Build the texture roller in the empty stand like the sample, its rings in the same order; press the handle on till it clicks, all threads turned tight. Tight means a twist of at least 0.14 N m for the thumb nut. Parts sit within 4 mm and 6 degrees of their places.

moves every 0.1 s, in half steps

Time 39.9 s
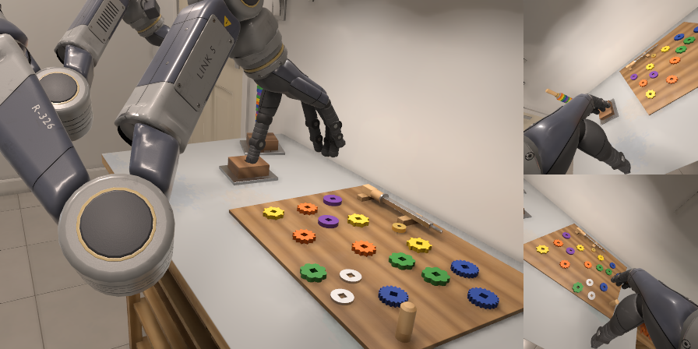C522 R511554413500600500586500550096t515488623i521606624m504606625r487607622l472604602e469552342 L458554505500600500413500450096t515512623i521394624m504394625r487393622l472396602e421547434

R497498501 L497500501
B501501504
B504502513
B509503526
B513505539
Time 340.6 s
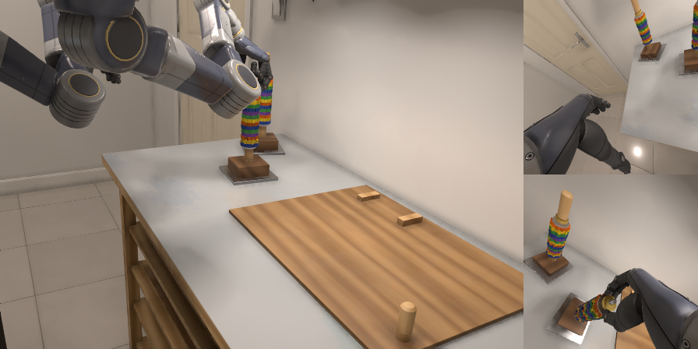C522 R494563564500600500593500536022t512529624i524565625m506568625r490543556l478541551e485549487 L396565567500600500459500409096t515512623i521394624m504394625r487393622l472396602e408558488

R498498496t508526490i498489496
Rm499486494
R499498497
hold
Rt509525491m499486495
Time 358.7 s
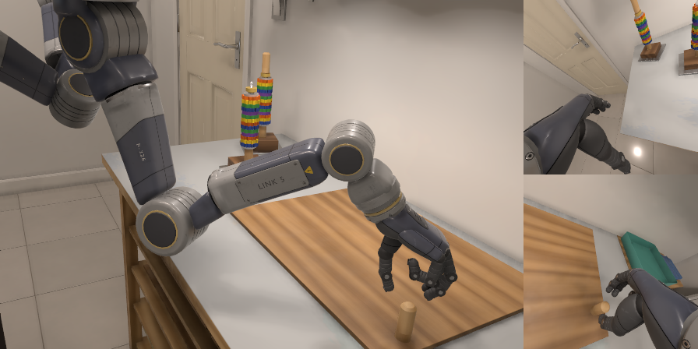C522 R558601399500600500599500487042t515518624i524575625m506575625r490540566l479539560e468587418 L396565567500600500459500409096t515512623i521394624m504394625r487393622l472396602e408558488

R505502480e510496506
R500500488500502500500
hold
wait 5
R497498501
hold
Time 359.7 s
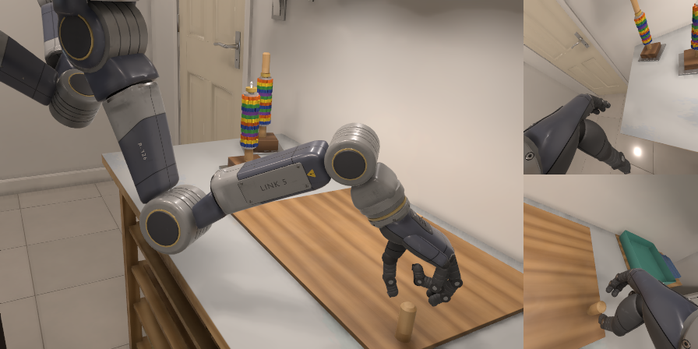C522 R559601397500600500599500486042t515518624i524575625m506575625r490540566l479539560e469587419 L396565567500600500459500409096t515512623i521394624m504394625r487393622l472396602e408557488

hold
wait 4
R497510498501500498500e497504512
R495524497e495508520
R495530497t500505500i500498500m500498500l500500499e491508515
R497530498t500503500i500497500m500497500l500501500
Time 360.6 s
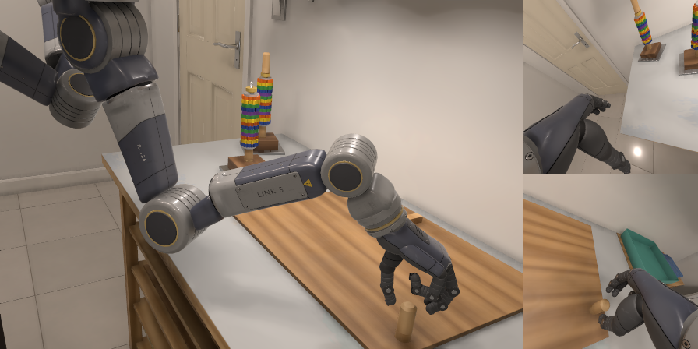C522 R558606397500600500599500486040t515519624i524575625m506575625r490540566l479539560e468588422 L396565567500600500459500409096t515512623i521394624m504394625r487393622l472396602e408558488

R497528498t500503500i500499500m500498500
R498522499t500507499i500496500m500496499r500500498l500500498
R497514501t500504500i500496500m500495500r500500501l500499500
Ri500496500
R498500499t500502500i500499500m500499500r500500501l500500501
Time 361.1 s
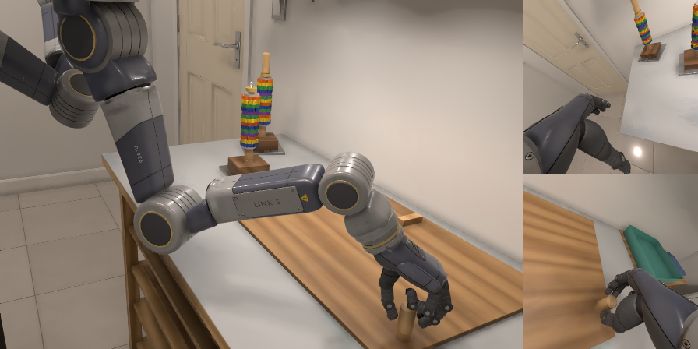C522 R558611397500600500599500486028t515526624i524569625m506568625r491540566l479539559e465589423 L396565567500600500459500409096t515512623i521394624m504394625r487393622l472396602e408558488

Rt501508498i500496499m500497498r500500497l500501498
Rt500503500i500496500m500495500r499500500l500501500
Rt500501501m500497501l500500501
Rt499495501i500497500m500497501
Ri500496500m500496500
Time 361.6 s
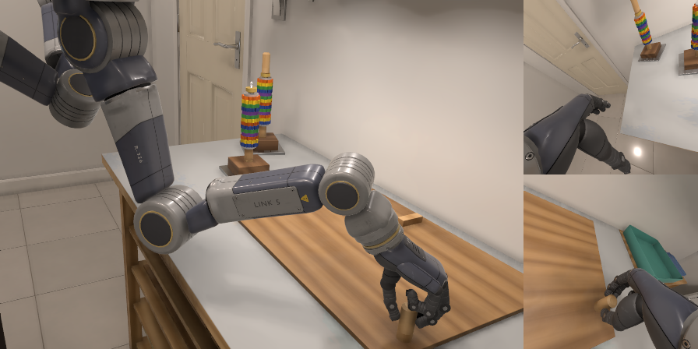C522 R558611397500600500599500486021t515528624i524565625m506564625r490540566l478539560e466589423 L396565567500600500459500409096t515512623i521394624m504394625r487393622l472396602e408558488

Ri500496500m500495500
Ri500496500m500495500
Ri500496500m500495500
Ri500496500m500499500
Ri500496500
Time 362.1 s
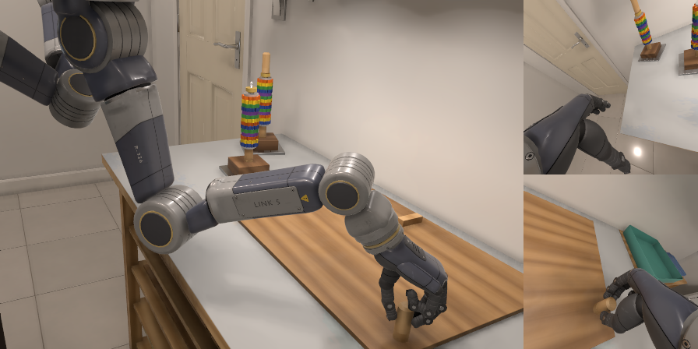C522 R559611397500600500599500486020t515524624i524559625m506558626r490540566l478539560e466589423 L396565567500600500459500409096t515512623i521394624m504394625r487393622l472396602e408558488

Rt501503500i499500500m500498499
Rt501510498i499497499m500495498r500500499l501500499
Rt502516496i499494498m500492497r500500497l501500497
Rt502519495i499492497m499492496
R498494499t501517496r500500497l501500497
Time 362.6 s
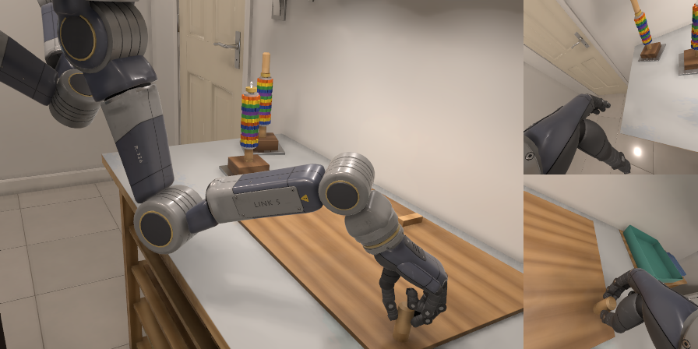C522 R559611397500600500599500486017t515526624i524559625m506557625r490540564l479539557e466589423 L396565567500600500459500409096t515512623i521394624m504394625r487393622l472396602e408558488

R497476501t501518495i498491496m499491496r500500497l501501497
R495454504i498491497
R490432517500496500500r500500497l500500498
R483420536500492500500r500501497l500500498
R475430562500488500500
